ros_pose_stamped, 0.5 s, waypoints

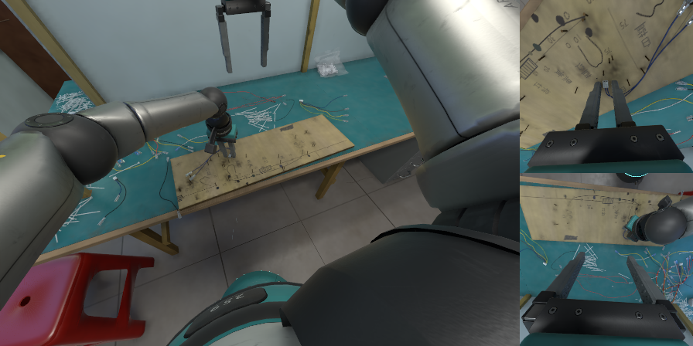R 532 -170 1035, 0 0 -100, 0 100 0, 80. L 505 -78 765, 15 -8 -98, 46 89 0, 19. Camera 78 -27 1226, 55 -21 -81, -37 -93 0
right_pose: {position: {x: 0.5323, y: -0.1699, z: 1.0355}, orientation: {x: 0.000, y: 1.000, z: 0.000, w: 0.000}}
right_gripper: {position: 0.0800}
left_pose: {position: {x: 0.5047, y: -0.0781, z: 0.7653}, orientation: {x: 0.238, y: 0.967, z: -0.020, w: 0.085}}
left_gripper: {position: 0.0193}

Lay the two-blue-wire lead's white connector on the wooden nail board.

right_pose: {position: {x: 0.5325, y: -0.1700, z: 1.0354}, orientation: {x: 0.000, y: 1.000, z: 0.000, w: 0.000}}
left_pose: {position: {x: 0.5045, y: -0.0783, z: 0.7703}, orientation: {x: 0.238, y: 0.967, z: -0.021, w: 0.084}}
left_gripper: {position: 0.0239}
